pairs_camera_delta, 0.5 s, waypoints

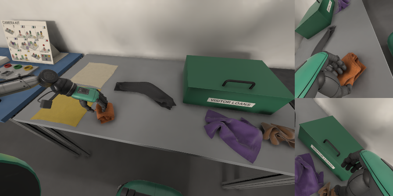R 444 -27 270, 3 67 75, -2 -75 67, 47, tips 15 16 124, 21 78 125, 4 78 125, -13 78 122, -27 80 109. L -241 57 540, 3 66 75, -99 14 -8, 35, tips 15 -23 124, 21 -74 125, 4 -72 125, -13 -71 121, -27 -73 109. Base. Head 12 40. Camera 478, -3 -67 -74

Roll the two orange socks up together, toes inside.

R: position x=+0 y=+0 z=-1 rotation rx=-0.3 ry=+0.5 rz=+0.6 grip=+1 thumb thumb_x=+0 thumb_y=+0 thumb_z=+0 index index_x=+0 index_y=+0 index_z=+0 middle middle_x=+0 middle_y=+0 middle_z=+0 ring ring_x=+0 ring_y=+0 ring_z=+0 little little_x=+0 little_y=+0 little_z=+0 | L: position x=-6 y=-13 z=-15 rotation rx=-1.8 ry=-8.7 rz=+7.9 grip=+13 thumb thumb_x=+0 thumb_y=+6 thumb_z=+0 index index_x=+1 index_y=-7 index_z=+0 middle middle_x=+0 middle_y=-8 middle_z=+0 ring ring_x=+0 ring_y=-6 ring_z=+0 little little_x=+0 little_y=-6 little_z=+0 | base forward=+0 left=+1 turn_left=+0.0
